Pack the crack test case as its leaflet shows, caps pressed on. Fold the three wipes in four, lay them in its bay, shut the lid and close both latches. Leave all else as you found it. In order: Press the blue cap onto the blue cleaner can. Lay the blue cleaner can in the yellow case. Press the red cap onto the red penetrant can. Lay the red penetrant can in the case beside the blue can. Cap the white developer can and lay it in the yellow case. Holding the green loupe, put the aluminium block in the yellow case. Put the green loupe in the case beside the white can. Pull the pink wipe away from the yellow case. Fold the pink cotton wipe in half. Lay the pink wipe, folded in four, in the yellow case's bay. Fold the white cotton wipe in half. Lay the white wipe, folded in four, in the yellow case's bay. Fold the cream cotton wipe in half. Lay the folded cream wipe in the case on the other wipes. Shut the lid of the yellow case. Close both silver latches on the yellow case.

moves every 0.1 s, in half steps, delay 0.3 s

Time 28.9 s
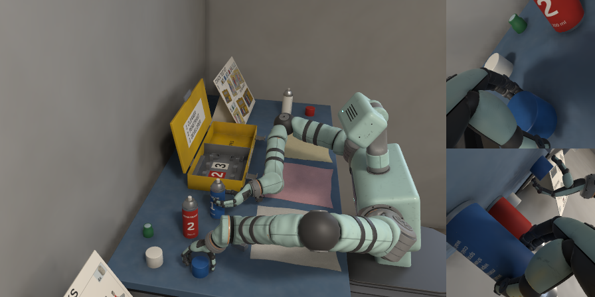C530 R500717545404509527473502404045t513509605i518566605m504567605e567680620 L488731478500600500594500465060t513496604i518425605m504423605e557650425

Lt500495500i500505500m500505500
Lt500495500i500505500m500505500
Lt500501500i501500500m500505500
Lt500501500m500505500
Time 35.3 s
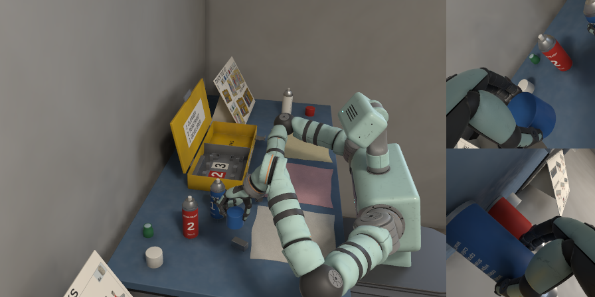C530 R500717545404509527473502404045t513508604i518566605m504566605e567680620 L512681480500600499592500460039t512486604i518434605m504434605e554672409

L490496583501504502500
L489496581501506502500
L491496580500506500500
L491496580502506499500
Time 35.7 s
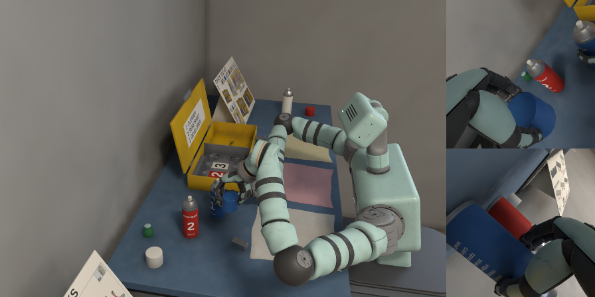C530 R500717545404509527473502404045t513508604i518566605m504566605e567680620 L509681499500600499590500457039t512486604i518434605m503434605e542672424

L489496581503506501500
L489498581e476512577
L488500580503504501500
L486504576503504501500
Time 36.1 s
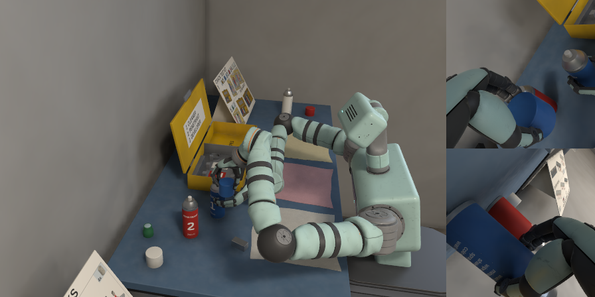C530 R500717545404509527473502404045t513508604i518566605m504566605e567680620 L506681517501600499588499453039t512486604i518434605m503434605e535670440

L485510574501504502500
L485516570
L486518558
L487516542504502503500
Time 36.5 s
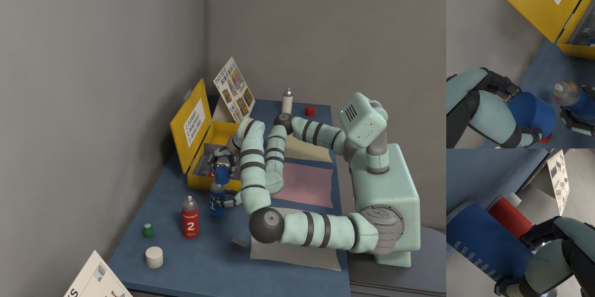C530 R500717545404509527473502404045t513508605i518566605m504566605e567680620 L503682534501600499587499451039t512486604i518434605m503434605e532671457

L493512526
L497506513
L499500503
hold
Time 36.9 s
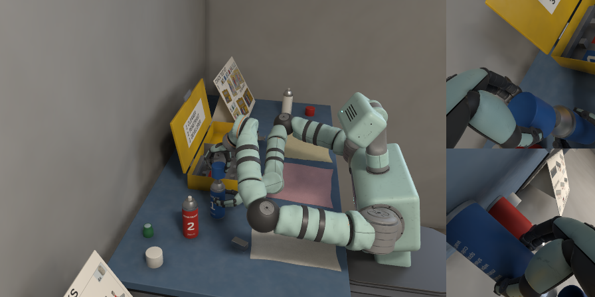C530 R500717545404509527473501404045t513508605i518566605m504566605e567680620 L500686545500600500586500449039t512486604i518434605m503434605e532674466

hold
hold
Rt504535491
hold
L501498497
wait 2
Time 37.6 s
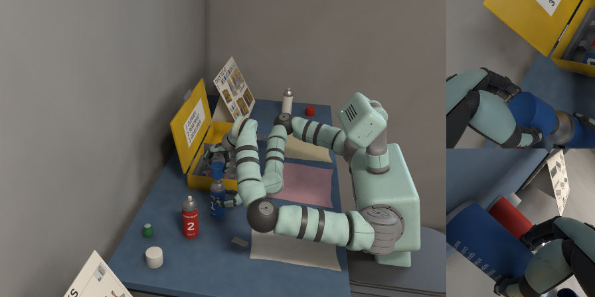C530 R500717545404509527473502404045t514508605i518566605m504566605e567680620 L500687546500600500586500450039t512486604i518434605m503434605e532674467

hold
L504498498t504474493i500518496m500509498
L504502498t504478495i500516497m500508499
L504510498t503480496i500514498m500507499
L502516499t502482497i499513498m500506499
L501520497t501483497i499512498m500505499e499524503
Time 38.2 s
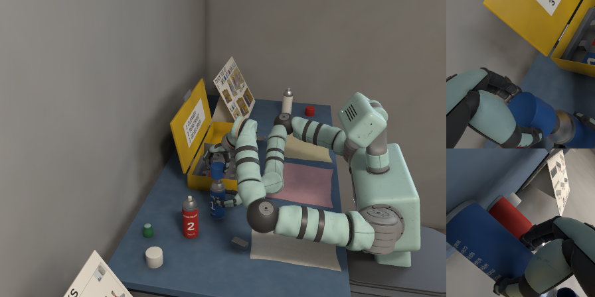C530 R500717545404509527473502404045t514508605i518566605m504566605e567680620 L500687545500600500586500450039t513486604i518434605m503434605e532675467

L504520498t501483497i499511498
L504518498t500483497m500504499
L504518498t500484497i500511498
L502512499i500511498
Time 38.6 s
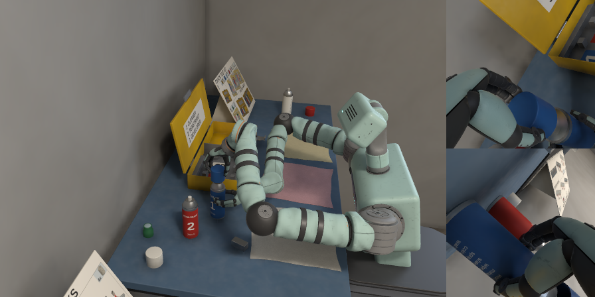C530 R500717545404509527473502404045t514508605i518566605m504566605e567680620 L500691545500600500586500450041t514488605i518434606m503434605e532678466

L502506499m501505499
Li500511499
Lt500484498
hold
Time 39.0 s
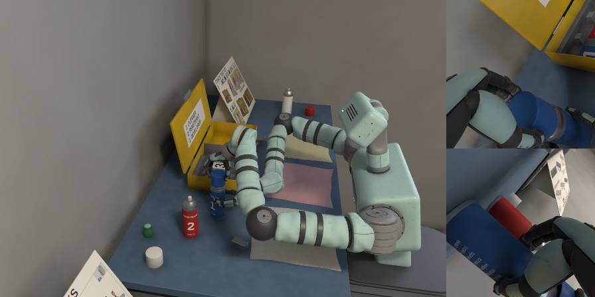C530 R500717545404509527473502404045t514508605i518566605m504566605e567680620 L500695545500600500586500450044t513489604i518433605m503433605e532681466

Rt502535491m500490498
hold
hold
hold
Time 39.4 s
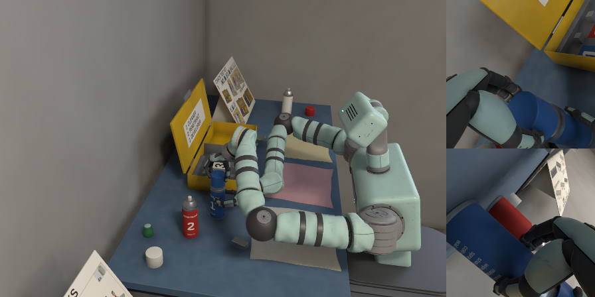C530 R500717545404509527473502404045t514508605i518566605m504566605e567680620 L500695545500600500586500450044t512490604i519432606m503433605e532681466

L502498499
L502500499
L502500499
L502500499
L503502501
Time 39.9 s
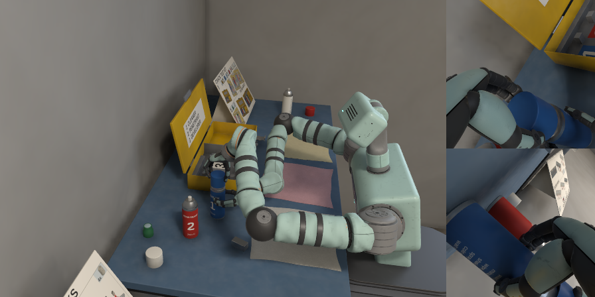C530 R500717545404509527473502404045t514508605i518566605m504566605e567680620 L500696545500600500586500450044t512490604i519432606m503433605e532681466

L503502501
L502502499
L502504499t502484498i499510499
L502504499
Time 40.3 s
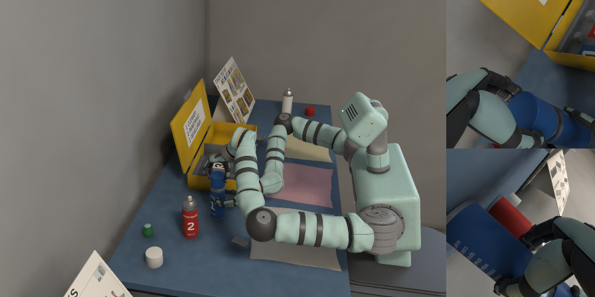C530 R500717545404509527473502404045t514508605i518566605m504566605e567680620 L500697546500600500586500450044t512490604i519433606m503433605e532681466

L502504499
L502504499
L504502498
L503504496
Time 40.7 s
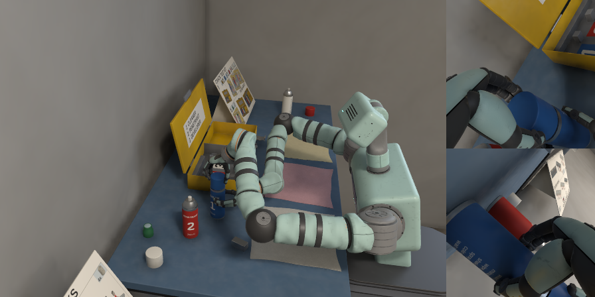C530 R500717545404509527473502404045t514508605i518566605m504566605e567680620 L500698546500600500586500450044t513490605i518432606m503433605e532682466

L501508497
L501510497
L501510497499500498500
L501510497
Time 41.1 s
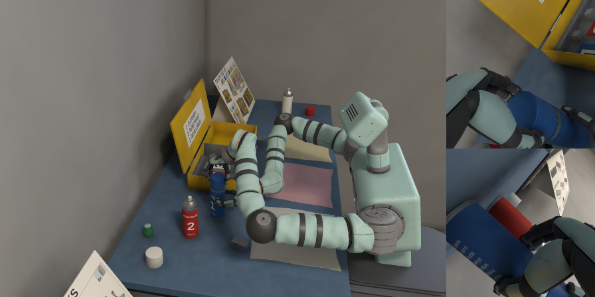C530 R500717545404509527473502404045t514508605i518566605m504566605e567680620 L500699546499600500586501450044t513490604i518432606m503433605e532683466

L502510499
L501498497500500500500
hold
hold
L502500499
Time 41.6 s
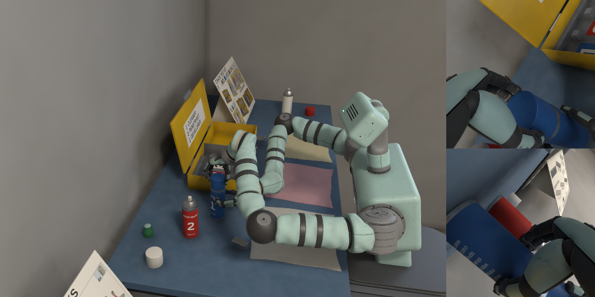C530 R501717545404509527473502404045t514508605i518566605m504566605e567680620 L500699546500600500586500449044t513490604i518432606m503433605e532683466

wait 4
L501498497
L501496497
L502496499
hold
L504494498
hold
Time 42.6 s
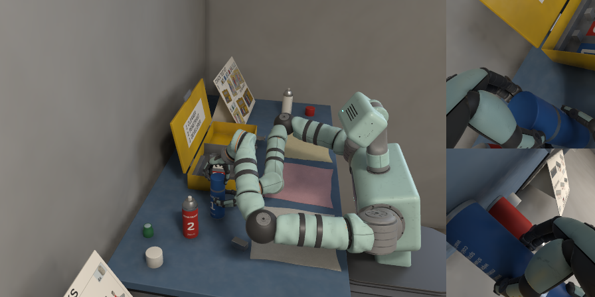C530 R500717545404509527473502404045t514508605i518566605m504566605e567680620 L500698546500600500586500449044t513490604i518432606m503433605e532682466

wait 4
Lt500492499i499505499m500503499
L502496499t500501500i500501500m500501500
Li500499500m500499500
Lt500501500i500498500m500498500
Lt500501500i500497500m500497500
Lt500502500i500497500m500497500
Rt501535491 Lt500508500i500492500m500492500
Lt500512500i500488500m500487500
Lt500516499i500484499m500483500
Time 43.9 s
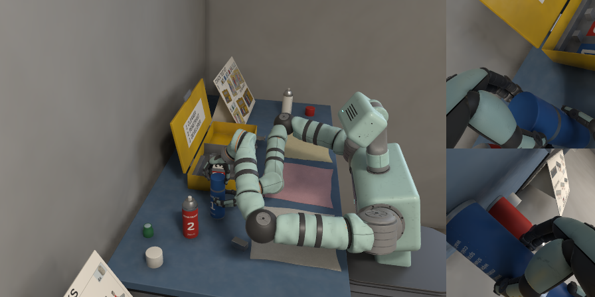C530 R500717545404509527473502404045t514508605i518566605m504566605e567680620 L500698546500600500586500449050t513492604i518429606m503430605e532682466

Lm500487499
hold
hold
Lt500501500
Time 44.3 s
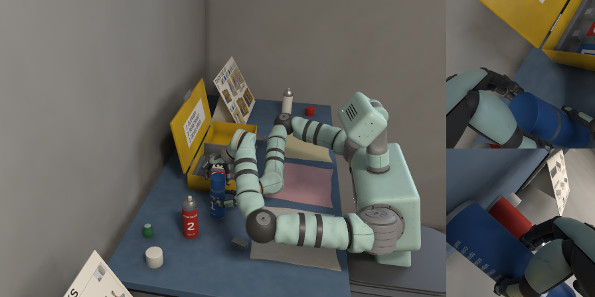C530 R500717545404509527473502404045t513508605i518566605m504566605e567680620 L500698546500600500586500449079t513506604i518414605m503415606e532682466

hold
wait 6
L504492498
L503488496
L503478496498502501500
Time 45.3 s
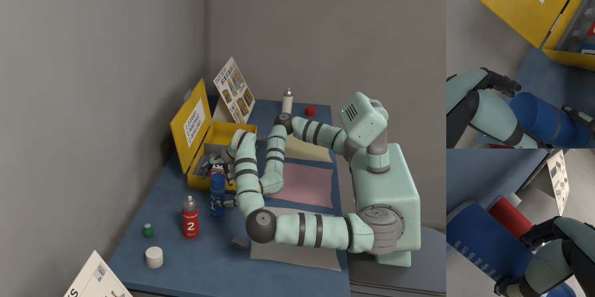C530 R500717545404509527473502404045t513508605i518566605m504566605e567680620 L500698546500600500586500449080t513510603i518411604m503411605e532682466

L502464495497502504500
L502454490496504506500
L502450481496506511500
L503454474494510514500
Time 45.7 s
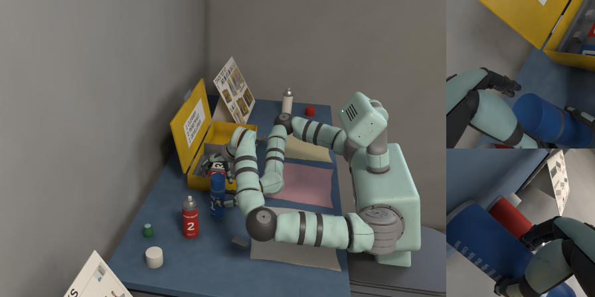C530 R500717545404509527473502404045t513508605i518566605m504566605e567680620 L500694545499600499586501449080t513510603i518411604m503411605e532679466

L502464468491514518500
L501470462491514522500
L502478459489516523500
R502494499 L501484457487518524500
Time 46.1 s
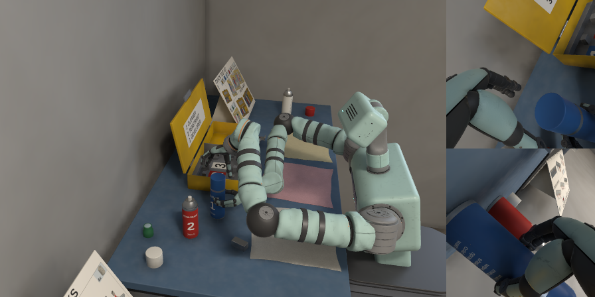C530 R500717545404509527473501404045t513508605i518566605m504566605e567680620 L499685540488599495581507442080t513510603i518411604m503411605e532675462

R501488502 L499486458487518524500
R502476504499500498500 L499486462488516526500
R504462507500500496500 L502490468488516526500
R504450512498500492500 L503496474487518524500
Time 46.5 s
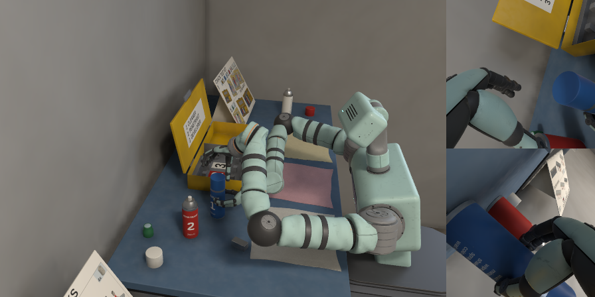C530 R500716545404509527473502404045t513508605i518566605m504567605e567680621 L498681531468594490571516431080t513510603i518411604m503411605e532676453

R504442518498500487500 L501498479487518524500e503530479
R503444525498500483500 L499502485488516526500
R502452530496500478500e533436517 L498506487488516526500
R502460535496500473500e537436515 L500506491487518524500
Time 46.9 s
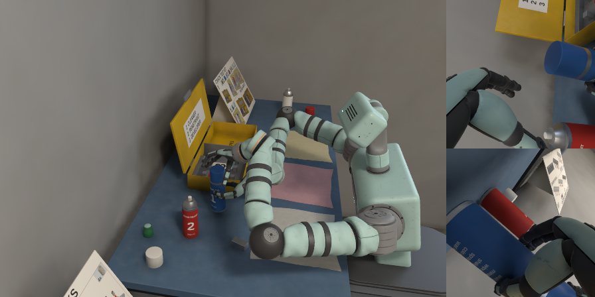C530 R501707548405516527473502404045t513508604i518566605m504567605e570670624 L497680525449585487557522421080t513510603i518411604m503411605e533680446

R503464537495500471500e539436512 L501506493487518524500
R503468538493500468500t503535491i498478494m500489497e540440509 L500508491486518527500
R502472539493500468500e539440503 L500508491488518526500
R501476538493500468500e537442497 L500508491488518526500
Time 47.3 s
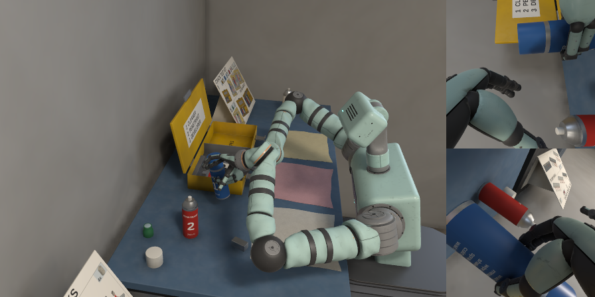C530 R501699556410535525474504403045t513508604i518566605m504567605e579656628 L496682523432572488541524412080t513510603i518411604m503411605e534686441

R501480538491498469500e532442488 L498508492488516526500
R500486536490498471500e526442480 L498508492489516523500
R500490531489498478500e517452476 L501506493492514520500
R502496526490498480500e510468479 L501504493493512517500
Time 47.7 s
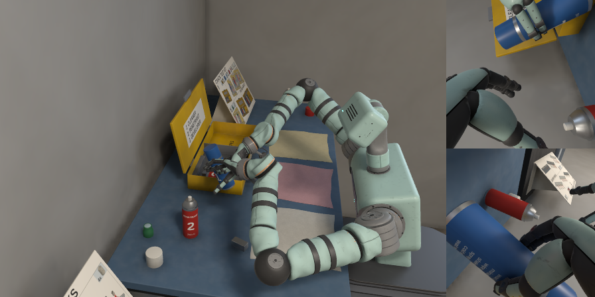C530 R501696564421557522477504403045t514508605i517566605m504566605e588643628 L495683521417556492524522405080t513510603i518411604m503411605e537692435

R497496526490498480500e501502502 L499504494491512518500
R495498531487498478500 L496506493490514521500
R500504536483496475500 L498510492489516523500
R503506541482494473500 L498510492488518526500
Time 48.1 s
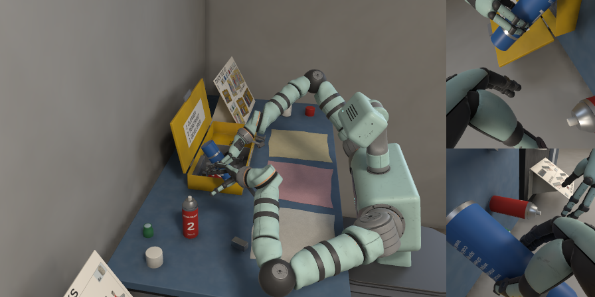C530 R501695571431570515478500402045t514508605i517566605m504566605e591637626 L494685520410543498511518402080t513510603i518411604m503411605e539694430

R500504540482492473500 L498508492488518526500
R498504537482492473500 L497506490488518526500
R498504537481494471500e479548508 L497506490489516523500
R498506537481494471500e475548503 L497506490492514520500
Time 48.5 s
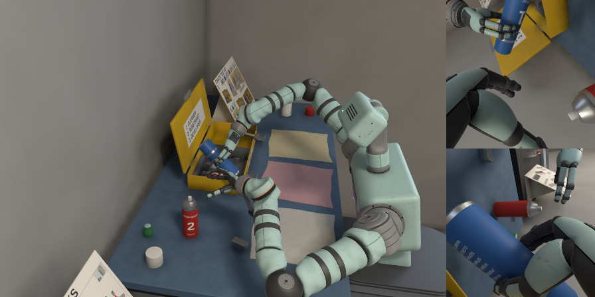C530 R500697579446584503481491402045t514508605i517566605m504566605e591651635 L493687519404525507495510401080t513510603i518411604m503411605e543697423

R498508537480494474500e473552500 L499504494494510514500e509504491
R497510535480494474500t501535491e468568498 L500502496495506509500
R497514535483494475500e463580494 L501500497496504506500
R496520533481494476500e457590486
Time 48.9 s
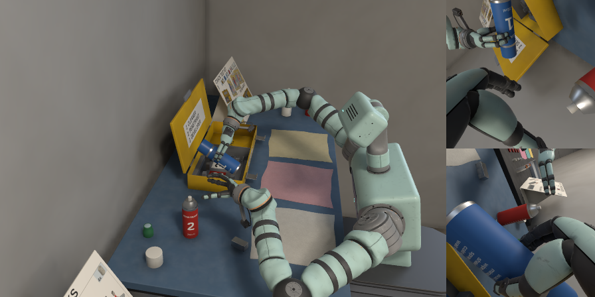C530 R500699587465593487484480403045t514508605i517566605m504566605e587661636 L492688517402511516484502401080t513510603i518411604m503411605e547698418

R495524531479494475500e453592472
R496528529479492475500e450586458
R498532523482492478500e450570449
R499530516484494481500e455550449
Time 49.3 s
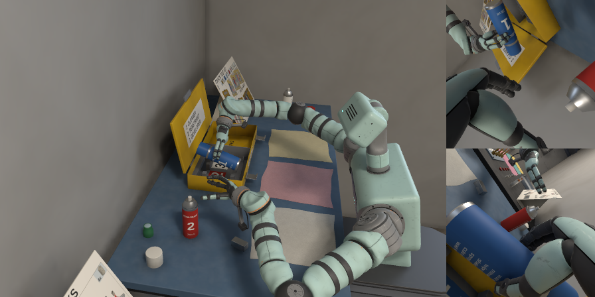C530 R499704594484594471484469406045t513508604i516566605m504566605e579680634 L491688517402509518482500402080t513510603i518411604m503411605e547698417

R499522512488496486500e461528452
R500512504493496490500e471512459
R502504499497498495500
hold
